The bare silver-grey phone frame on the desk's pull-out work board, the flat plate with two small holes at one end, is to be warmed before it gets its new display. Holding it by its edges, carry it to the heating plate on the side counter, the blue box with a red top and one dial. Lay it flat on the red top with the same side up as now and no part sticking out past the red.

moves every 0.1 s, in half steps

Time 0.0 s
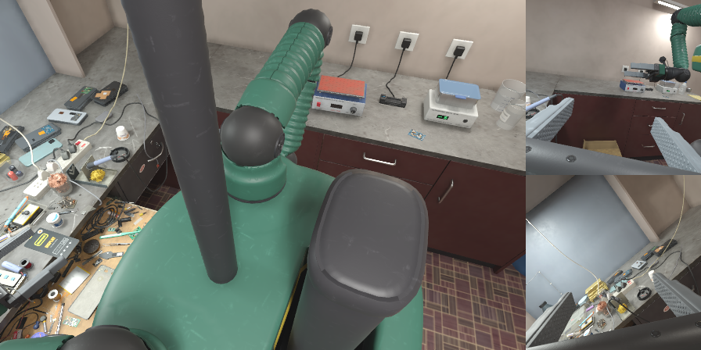C550 R452659422411507545543543579110e526583423 L379663337556507583583505444110e379594257

R501496498 L501498498
R501498498 L501496498
R502502496
R502506496e500510500 Le501500498
R501510498e500514500 Le501502498
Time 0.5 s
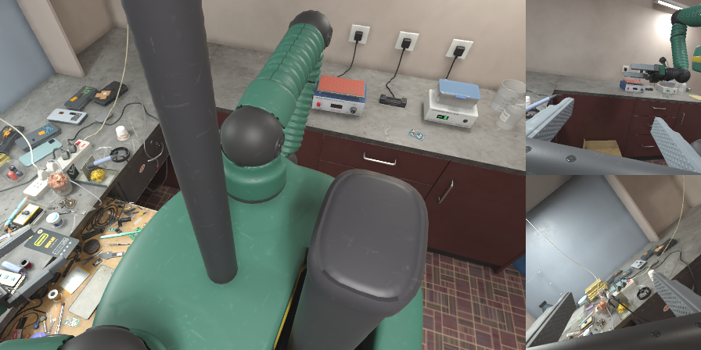C550 R453660422411507545543543579110e526585423 L379663337556507583583505444110e379594257

R501514498e498518499 L502496496e502502496
R501520498e498522499 Le499502497
R501524498e500526500 Le502504496
R501526498e500530500 Le502504496
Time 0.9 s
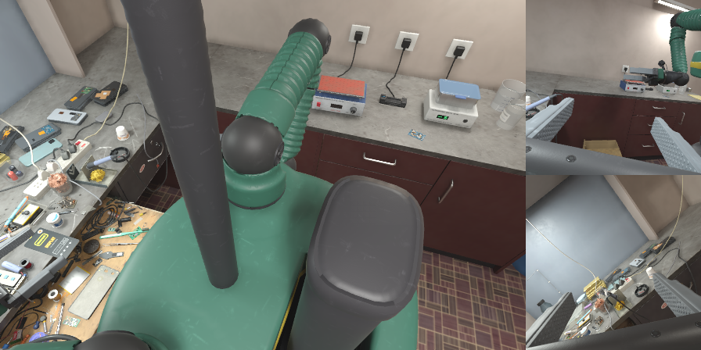C550 R452664422411507545543543579110e526589423 L379663337556507583583505444110e379594256

R502530496e499534502 Le503506495
R502532496e499538502 Le505506496
R501536498e500540500 Le504506497
R501538498e500542500 Le506508497
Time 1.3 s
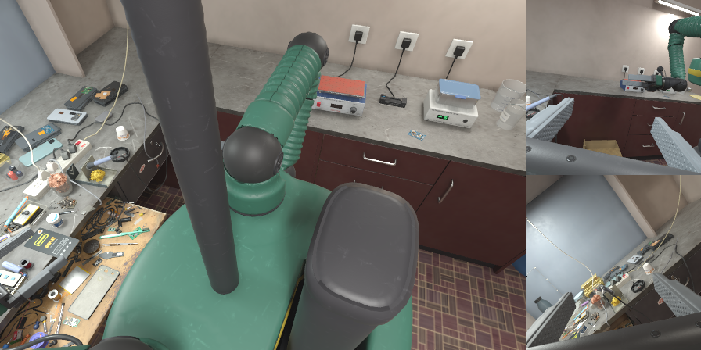C550 R452672422411507545543543579110e526597423 L379663337556507583583505444110e380595255

R501540498e500542500 Le506508497
R502540496e499544502 Le506508497
R502534496e499538502 Le506508497
R501532498e500534500 Le508510498
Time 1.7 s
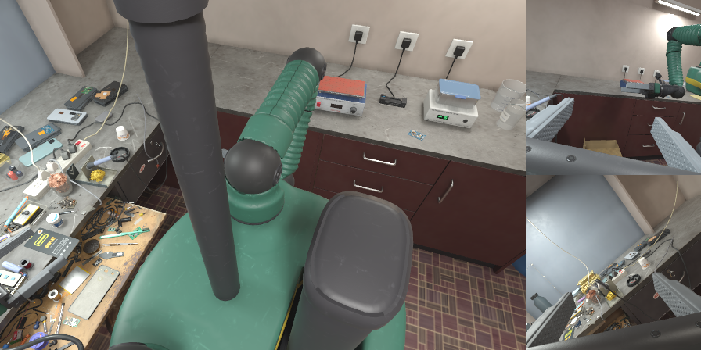C550 R452681422411507545543543579110e526606423 L379663337556507583583505444110e382596254

R501536498e500538500 Le508512498
R501536498e500540500 L501496498e511510497
R501536498e499540502 Le511512497
R501536498e498540499 Le511512497
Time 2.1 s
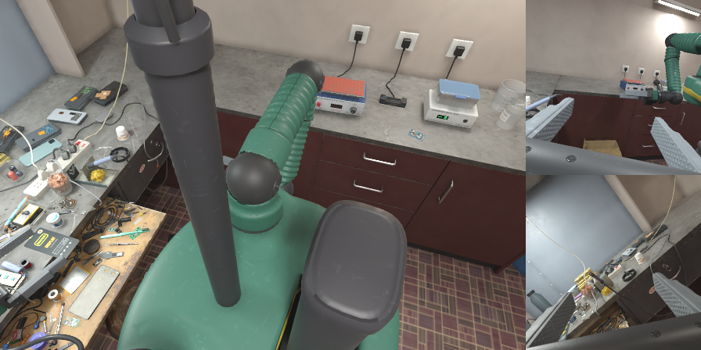C550 R452690422411507545543543579110e526614423 L379663337556507583583505444110e384598253

R502538496e500540500 Le511512497
R502536496e500540500 Le510514499
R501534498e498538499 Le512514500
R501530498e498534499 Le513516498
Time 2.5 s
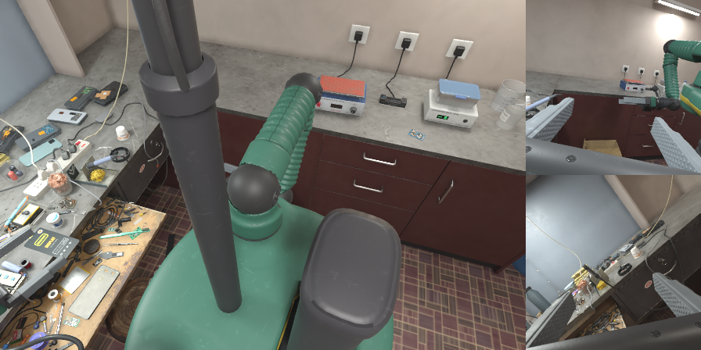C550 R453698422411507545543543579110e526623423 L379663337556507583583505444110e387601253

R501528498e498530499 Le513516498
R501524498e498526499 L502498496e512514500
R501520498e498524499 Le509512500
R501516498 L501498498
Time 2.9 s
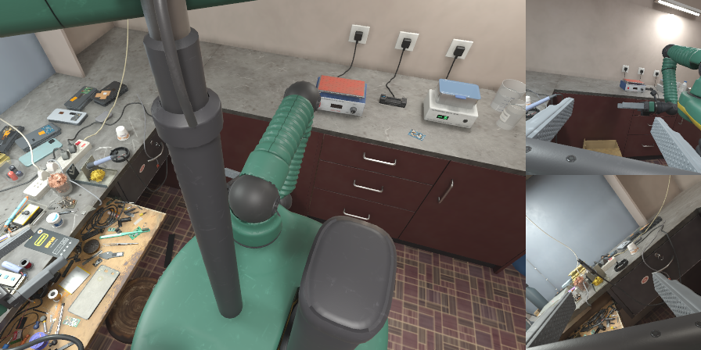C550 R452704422411507545544543579110e526629423 L379663337556507583583505444110e389603253

R501512498e500516500 Le503508499
R501508498 L501500498
hold
hold
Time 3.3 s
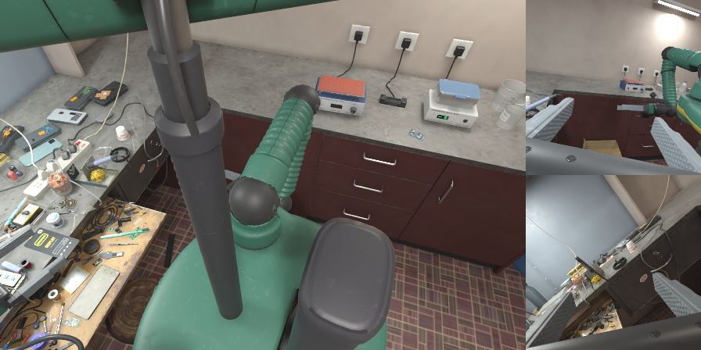C550 R452706422411507545543543579110e526631423 L379663337556507583583505444110e390604252

hold
R499498497
R491502491503494499500
R478506481506488497500
R464510471507480495500
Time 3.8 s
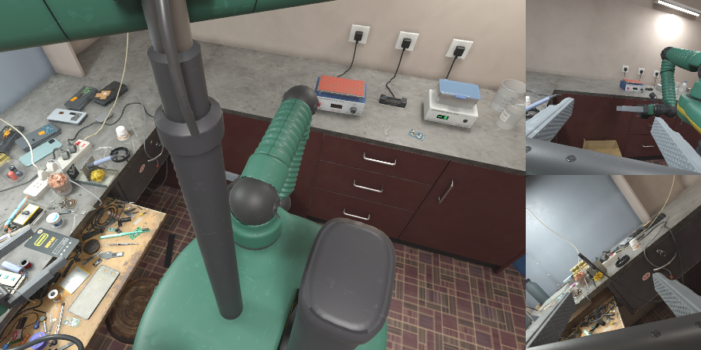C550 R450707420409507541541540582110e525632424 L379663337556507583583505444110e390604252

R452514462508474493497
R446518457512470491500
R444520453515468490500
R440522451512466491500
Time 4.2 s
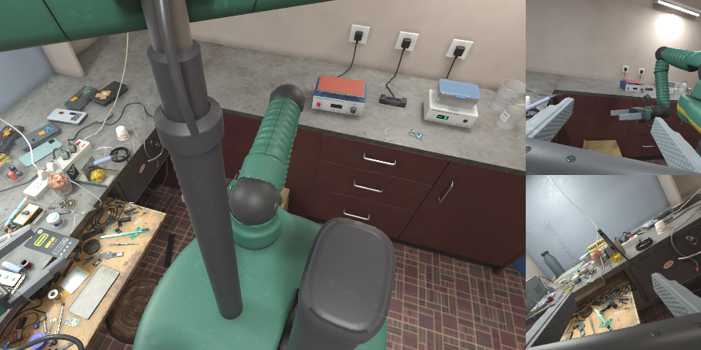C550 R439711412403510522524531592107e515633427 L379663337556507583583505444110e390604252

R440522451512466491497
R443520450513466489500
R443520450513466489500
R443522450513466489500
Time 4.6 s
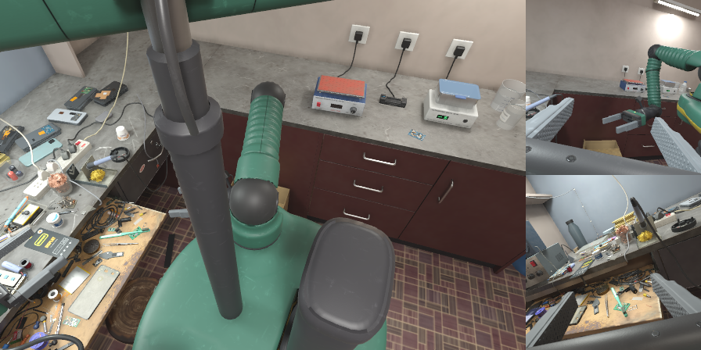C550 R426716402401516499502521598104e502632429 L379663337556507583583505444110e390604252

R445522451513466489497
R444520453515466490500
R444522453515466490500
R445522454513466489500
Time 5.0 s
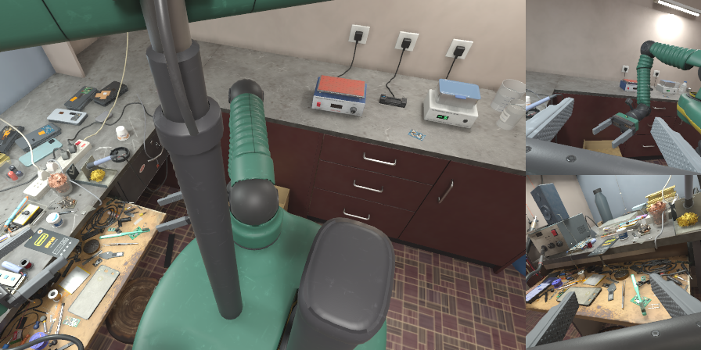C550 R414722392406524476478512597101e487630429 L379663337556507583583505444110e390604252

R446522452513468489497
R446522452514468492500e418486480
R448522453514466492500e420488475
R447522455513466489500e427486471
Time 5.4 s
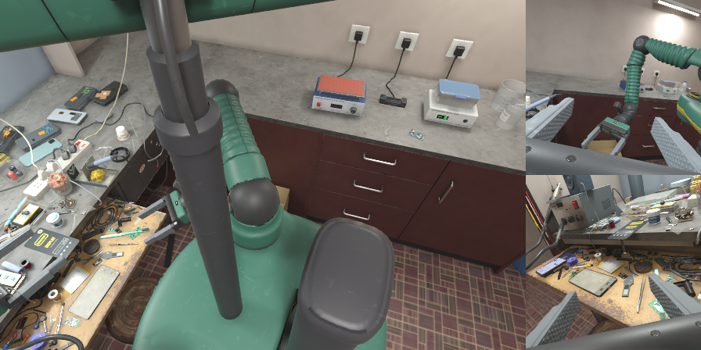C550 R402727382416533457456505589098e471628425 L379663337556507583583505444110e390604252

R447522455513468489497e426488469
R449520456515468490500
R449522456515466490500
R449524456515466490500
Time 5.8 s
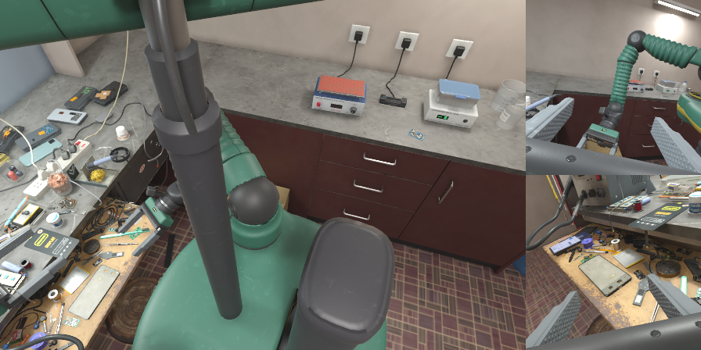C550 R390732373432544441435501576095e455626417 L379663337556507583583505444110e390604252

R451522457515468490500
R453520461512470491500
R459516466511474492497
R471512475510480494500
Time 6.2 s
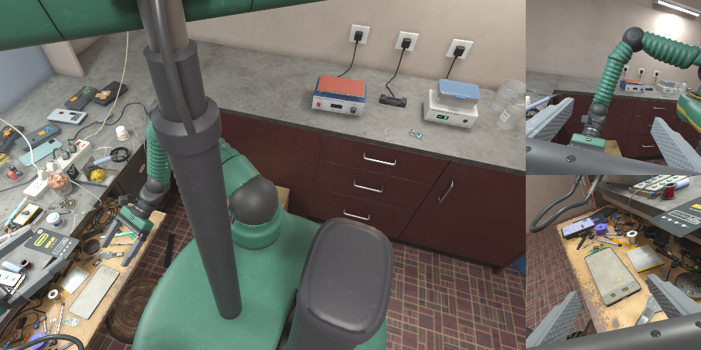C550 R380737364450553432419500559092e441627407 L378663337556507583583505444110e390604252

R482508483506488497500
R491502491503494499500
hold
hold
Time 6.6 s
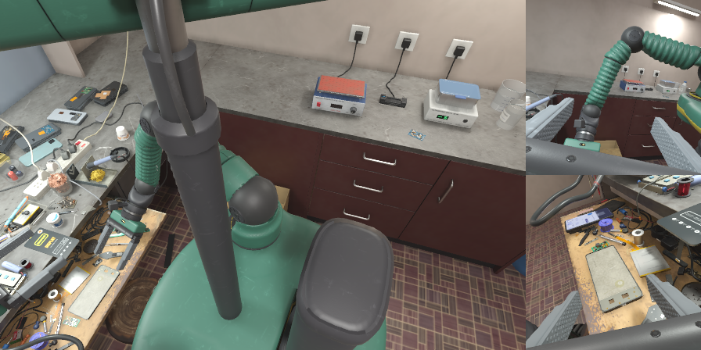C550 R377739362455556430416500554092e438628403 L378663337556507583583505444110e390604252

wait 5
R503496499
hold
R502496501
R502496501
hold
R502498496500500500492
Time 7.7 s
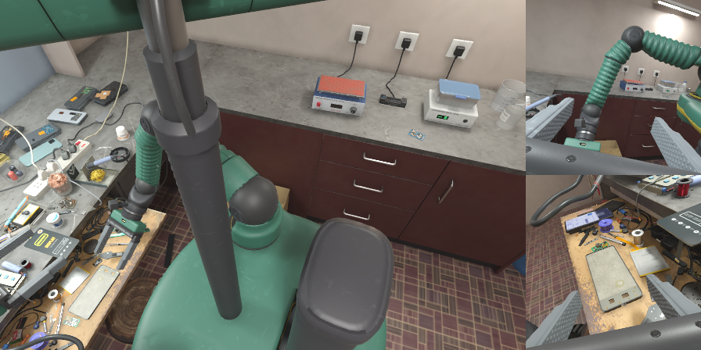C550 R378739362455556431416500554092e438628403 L378663337556507583583505444110e390604252

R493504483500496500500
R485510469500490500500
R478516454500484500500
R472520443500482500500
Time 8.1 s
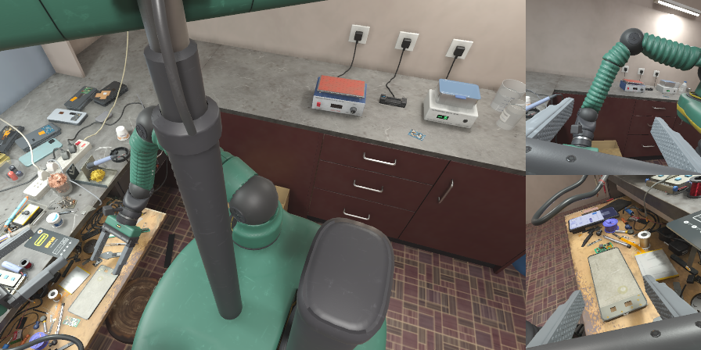C550 R374741356460556428413500548084e434631400 L379663337556507583583505444110e390604252

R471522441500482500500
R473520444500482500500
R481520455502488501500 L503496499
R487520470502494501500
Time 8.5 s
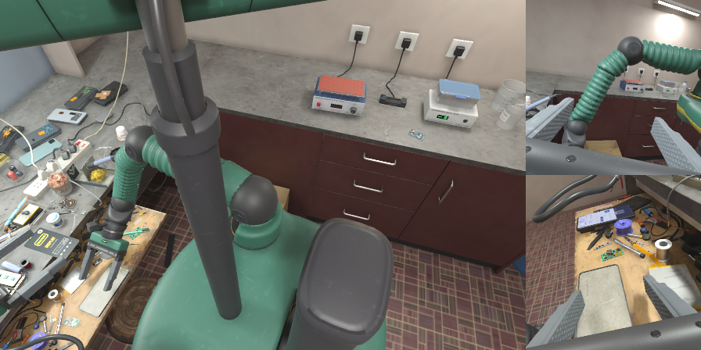C550 R369746345469556423407500537084e428639392 L378663337556507583583505444110e390604252

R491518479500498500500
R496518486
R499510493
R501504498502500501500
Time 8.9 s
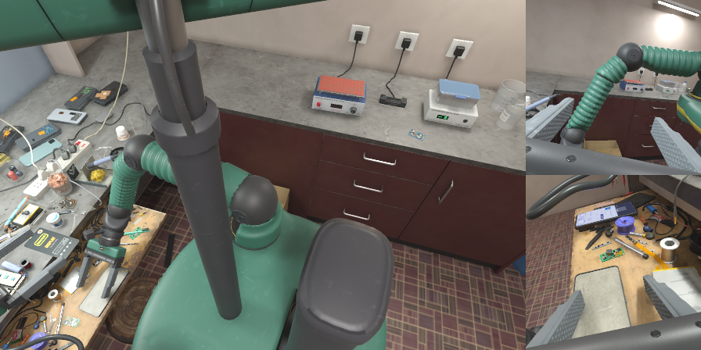C550 R367750341471556422407501536084e426644389 L379663337556507583583505444110e390604252

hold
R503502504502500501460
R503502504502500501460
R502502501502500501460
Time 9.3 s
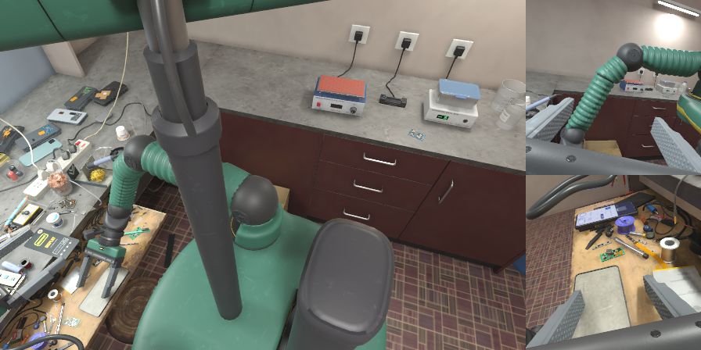C550 R367750342471556422407501536084e426644389 L379663337556507583583505444110e390604252

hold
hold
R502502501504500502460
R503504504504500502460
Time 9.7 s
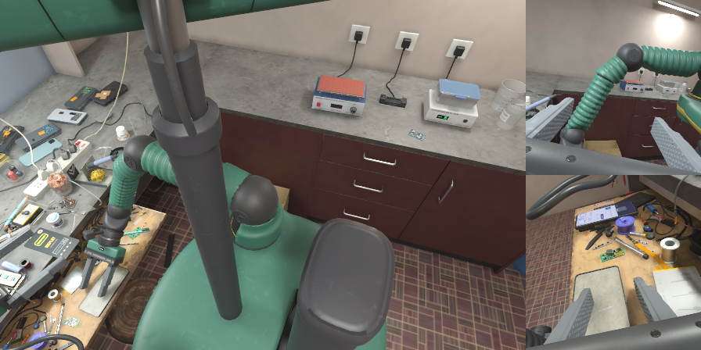C550 R367750341471556422407501536051e426644389 L379663337556507583583505444110e390604252

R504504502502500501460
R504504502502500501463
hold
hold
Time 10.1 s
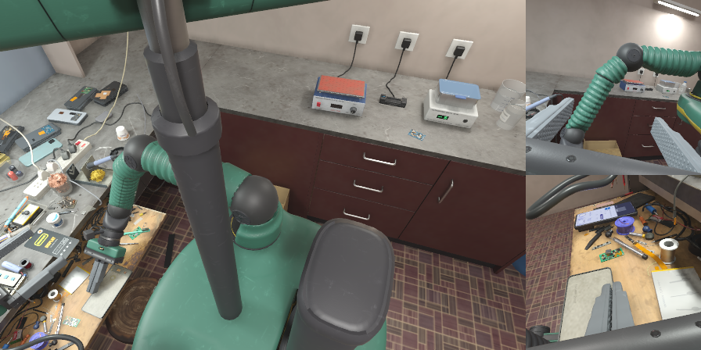C550 R367750342470556422407500536001e426644389 L379663337556507583583505444110e390604252

R504504500
hold
hold
R506490501
R508476502
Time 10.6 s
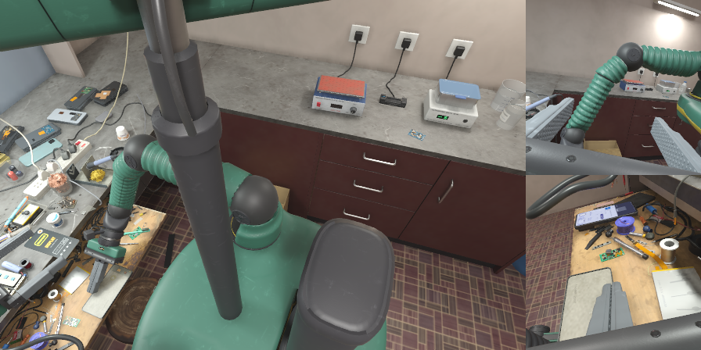C550 R367749342470556423407500536000e426643390 L378663337556507583583505444110e390604252

R515468506
R531472510500500500540
R541482513500500500540
R542492514500500500540e508486511
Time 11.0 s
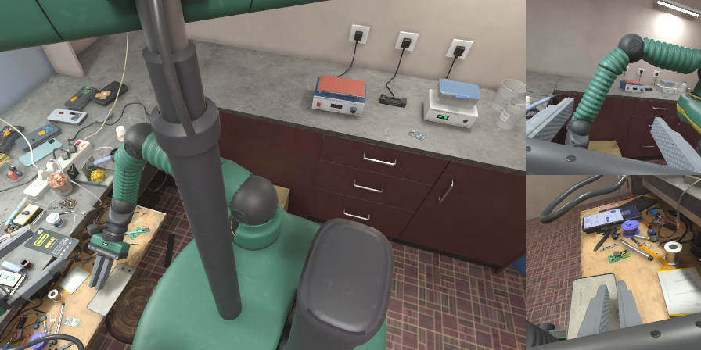C550 R372744343470557423407500536020e429636393 L378663337556507583583505444110e390604252

R538498514500500500540e507490508
R531498510500498500540e508496511
R518496505500498500539
R509498500
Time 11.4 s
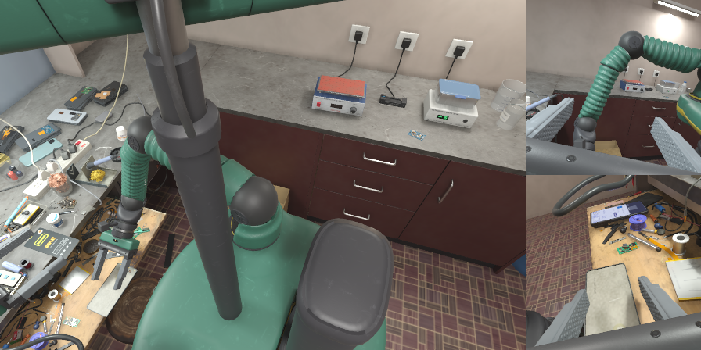C550 R379744346470557423407500536078e430634395 L379663337556507583583505444110e390604252

hold
hold
hold
hold
R508504498500500500510
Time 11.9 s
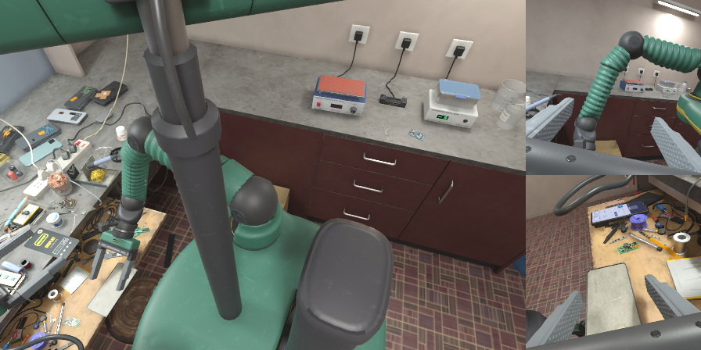C550 R379745346470557423407500536088e430634395 L378663337556507583583505444110e390604252

R513512493498502499500
R512516491
R508516493
R506516494
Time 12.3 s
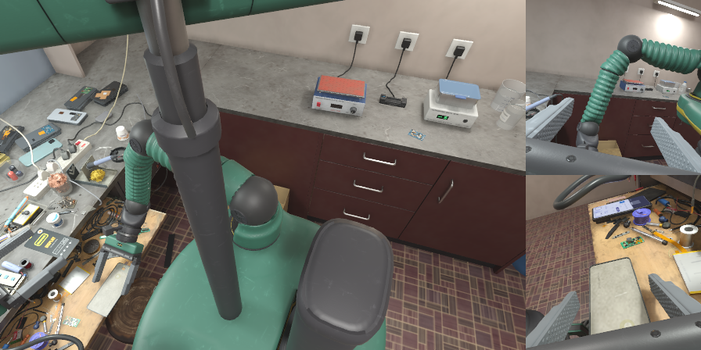C550 R381748344470556423407501537098e430637396 L378663337556507583583505444110e390604252

R502514496
R501508498
hold
hold
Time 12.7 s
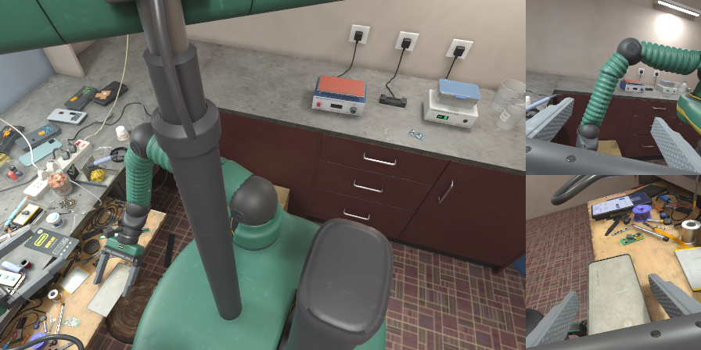C550 R381750344470556423407501537098e430639396 L378663337556507583583505444110e390604252

R503496499499500502460
R501496498499500502460
R500498500500500500460
R502498501502500501460
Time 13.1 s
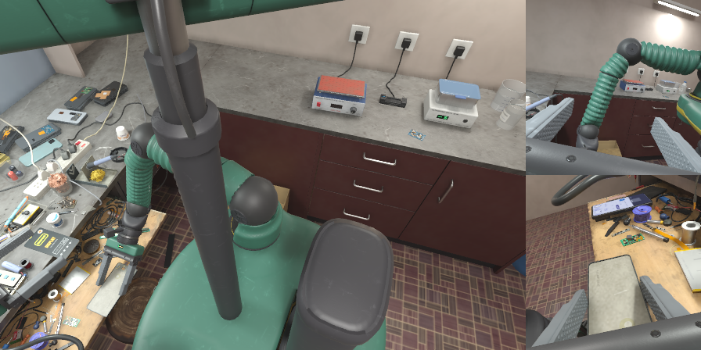C550 R381750343470556423407500536075e430639396 L378663337556507583583505444110e390604252

R502498501502500501490
R502498501500500500490
R502498501500500500490
hold
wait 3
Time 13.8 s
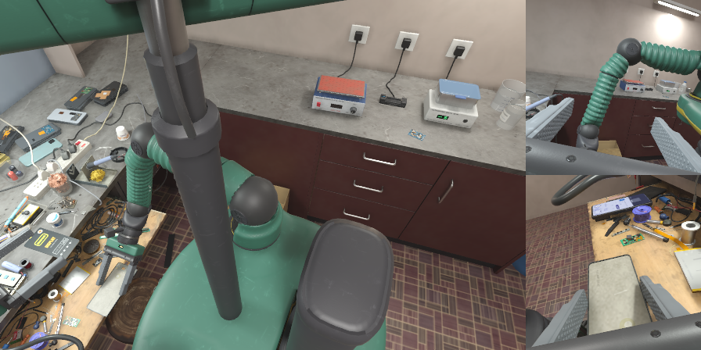C550 R381750344470556423407500537075e430639396 L378663337556507583583505444110e390604252

R503480499
R504458500
R507434504
R510418508500502500500
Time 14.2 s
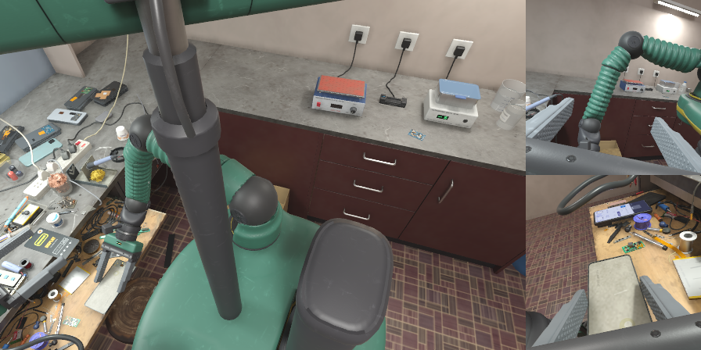C550 R381743344469556423407500537075e432632397 L378663337556507583583505444110e390604252

R515412518498506499500
R520412529498512499500
R530416549497520501500e548422517
R538424564497526501500
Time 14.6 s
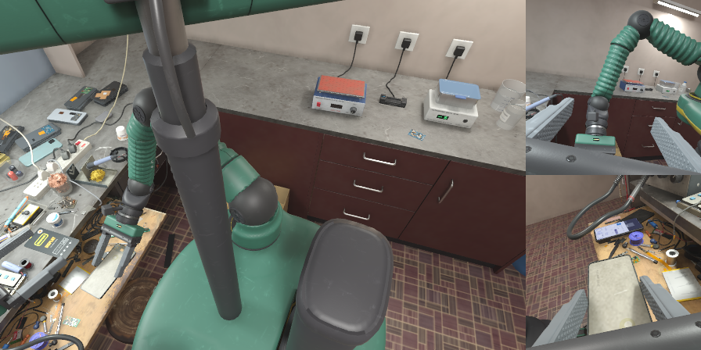C550 R385725351462556427411500546075e440613399 L378663337556507583583505444110e390604252

R545434577496532503500
R548440583498536504500
R549444589499538502500
R549446589497536501500
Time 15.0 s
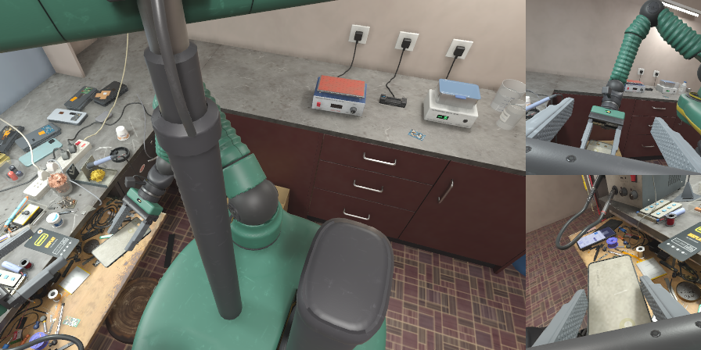C550 R395712368443555439426499567075e456599404 L379663337556507583583505444110e390604252

R550446587496536503500
R549444589498538504500
R551444590499538502500
R551446590499536502500
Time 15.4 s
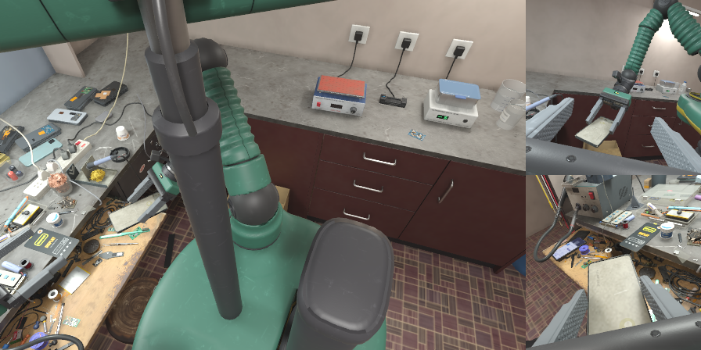C550 R406701387428554456448499585075e471589403 L379663337556507583583505444110e390604252

R551446590499536502500
R550446587498536504500
R548448583498536504500
R544454574499532502500
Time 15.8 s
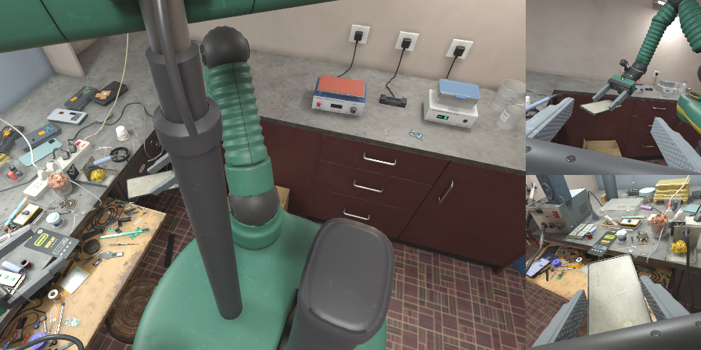C550 R416690406418552477472499596075e483580398 L379663337556507583583505444110e390604252

R532464554499524502500
R522476535499514502500
R511488517500508500500
hold
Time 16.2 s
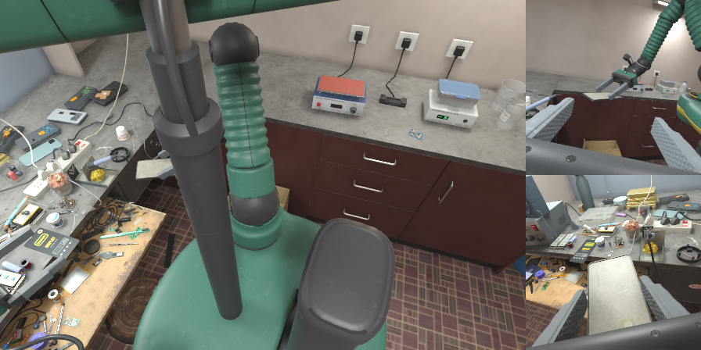C550 R421685415415552487485500599075e486577394 L379663337556507583583505444110e390604252

R501496498
hold
hold
hold
R501498498
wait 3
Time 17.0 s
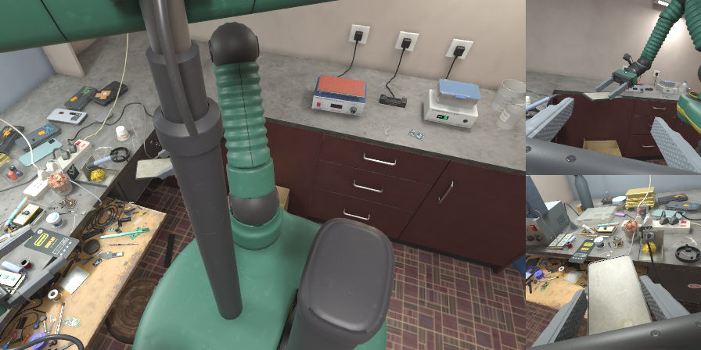C550 R421685415416552487485500599075e486577394 L379663337556507583583505444110e390604252

B499499500
B496495498
B492489497
B488484495
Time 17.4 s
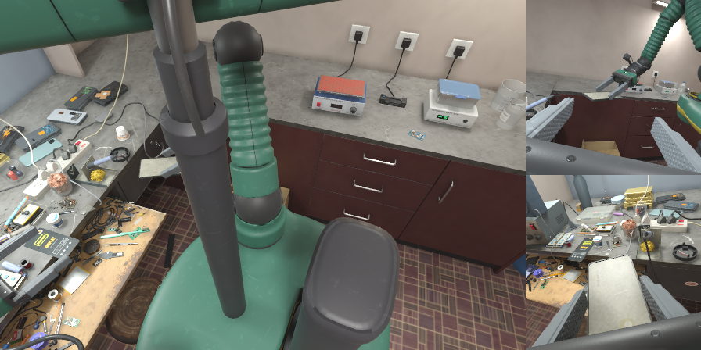C550 R425685417416552488485499599075e489577395 L382663339556506582582505443110e392604254

R507498504 B484479493
B480473492
B476469491
B472465489
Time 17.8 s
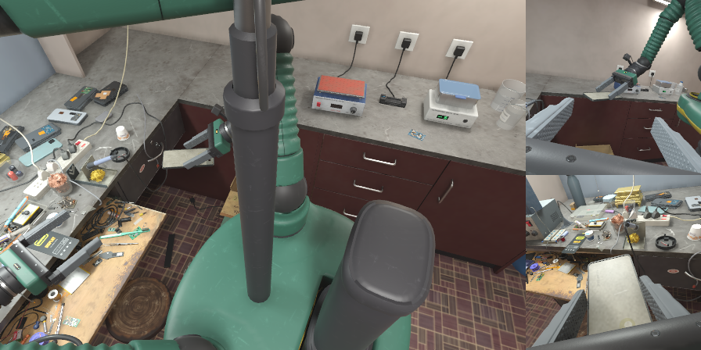C550 R442685427415552490488499599075e504577403 L397663351559507581581505441110e404604264

B469461488
B466457487
B464454486
B462451485
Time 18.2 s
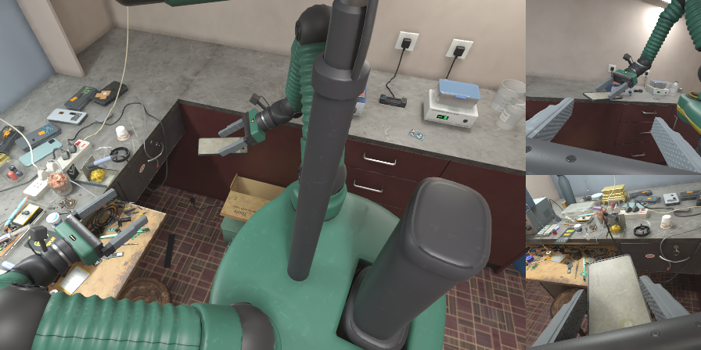C550 R469685441415552494492499600075e529577414 L421663366562507578578505438110e423604279

B459448484
B458446483
B457446483
B457445483
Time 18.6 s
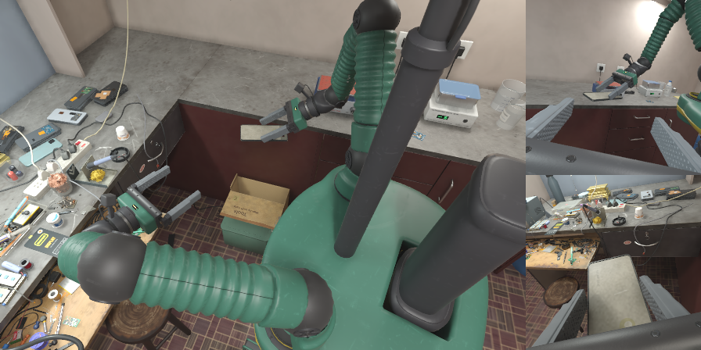C550 R504685456415552498498500600075e562577426 L452663385566507575575505434110e449604297

B457445483
B457445483
B457446483
B458447484
